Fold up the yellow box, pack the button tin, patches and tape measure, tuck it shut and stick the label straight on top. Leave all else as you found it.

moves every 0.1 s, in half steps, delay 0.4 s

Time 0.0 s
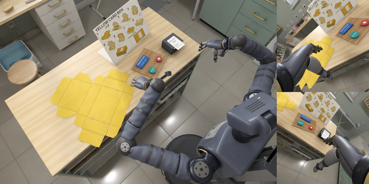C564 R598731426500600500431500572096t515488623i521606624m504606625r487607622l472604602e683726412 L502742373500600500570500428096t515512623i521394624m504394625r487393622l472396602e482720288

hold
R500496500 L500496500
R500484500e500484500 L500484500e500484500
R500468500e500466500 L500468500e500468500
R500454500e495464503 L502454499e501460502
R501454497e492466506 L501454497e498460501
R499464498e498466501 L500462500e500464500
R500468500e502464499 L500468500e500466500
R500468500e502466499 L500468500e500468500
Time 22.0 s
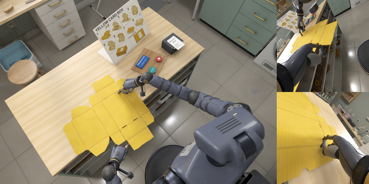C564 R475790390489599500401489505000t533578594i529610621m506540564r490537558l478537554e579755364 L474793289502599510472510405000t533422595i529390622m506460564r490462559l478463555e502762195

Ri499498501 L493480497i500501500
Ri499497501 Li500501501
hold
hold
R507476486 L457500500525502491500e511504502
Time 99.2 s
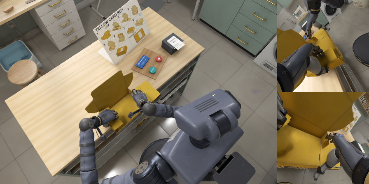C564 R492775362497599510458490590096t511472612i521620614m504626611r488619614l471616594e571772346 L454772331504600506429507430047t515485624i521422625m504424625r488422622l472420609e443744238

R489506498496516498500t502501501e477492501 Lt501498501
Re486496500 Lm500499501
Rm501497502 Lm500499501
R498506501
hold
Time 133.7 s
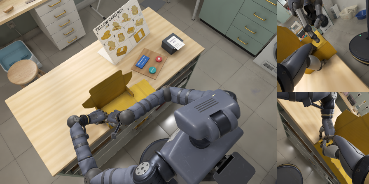C564 R463764325512599494413514547000t532578594i529610621m505540564r490537559l478537554e535744366 L440786336518598509415520451002t517456621i523438625m504440624r488441621l473441609e443746253

R498518504497500492500i500499501e497490507 L498518501t501472484i497522491
R499520506496500491500e497492507 L498520501
R499522506496502491500e497492507 L498522501
Ri498496502 Lt504472483
R498522508i498495502
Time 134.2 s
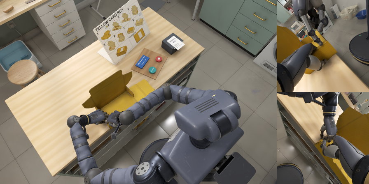C564 R463768325514599493413516546000t532578594i530612620m505540564r490537559l478537554e535740369 L440786336517598510415520451002t517456621i522438625m504440624r488441621l473441609e443746253

Ri498494502
R500522507i498494502
R502522506498500489500i497494503
R503526508i497495503e501500502 L497524502
R504530509i497493503e502496506 L497526502
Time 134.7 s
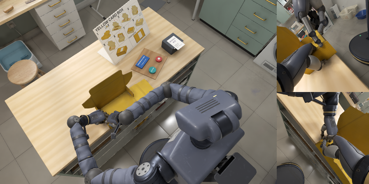C564 R462768324514599492413516546000t532578594i530612620m505540564r490537559l478537554e535739370 L440786336518598510415520451002t517456621i519438625m503440624r488441621l473441609e443746253

R505534511e501494509 L497528502
R505538511e500496507 L497532502
R505540511i497491504e502496506 L497534502
R506542513i496490504e501496504 L497536502
hold
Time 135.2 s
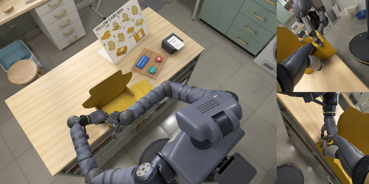C564 R463768324512599492412515546000t532578594i530613620m505540564r490537559l478537554e535737372 L440787336517598510415520452002t517456620i519438625m503440624r488441621l473441609e443746254

R502534513i494488505
Ri493487506
Ri492486506
R503514512i491485506
R496508505500502493500i490484506e493492497
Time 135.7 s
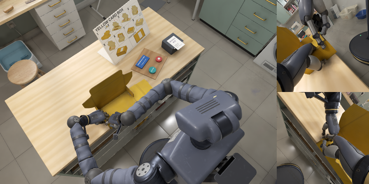C564 R463772324514599492412516544000t532578594i535616618m505540564r490537559l478537554e535736374 L440787336517598510415520452002t517455620i519438625m504440624r488441621l473441609e443746254

R492502498502500496500i489483506e486480500
R491492494504500502500i490482506e484472505
R494482492506500513500i491483505e488468510
R502478492513502527500e496478512
R506482498521506539500i495489502e503494508
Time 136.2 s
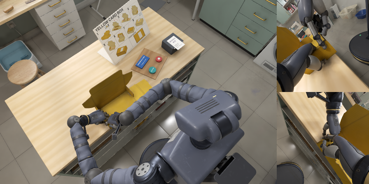C564 R463772324515599493412517544000t532578594i531612620m505540564r490537559l478537554e534734374 L440787336517598510415520452002t517455620i519438625m504440624r488441621l473441609e443746254

R507504503524510544500i499499500e511518498
R502522506525512546500i505508498e522548486
R500532507525512546500i506511498e529568476
R500534507523510542500i505511497e534570472
R498532508517506529500e531554477
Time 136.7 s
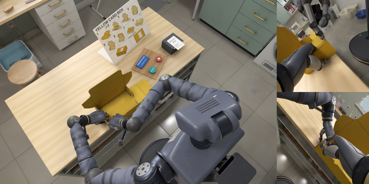C564 R463768322487599508413485546000t532578594i522595625m505540564r490537559l478537554e533731376 L440787336517598510415520452002t517455620i519438625m504440624r488441621l473441609e443746253

R498530508510504515500e523534487
R496520508e511516495
hold
hold
hold
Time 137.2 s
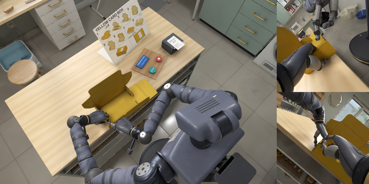C564 R463775324458587527427450547000t532578594i528610622m505540564r490537559l478537554e541746370 L440787336518598510415520452002t517455620i519438625m504440624r488441621l473441609e443746253

hold
R495508503
R494514502e512516492
R494516502e517522489
R493518504e516520492
R493518504e514518493
R493520504e514518493
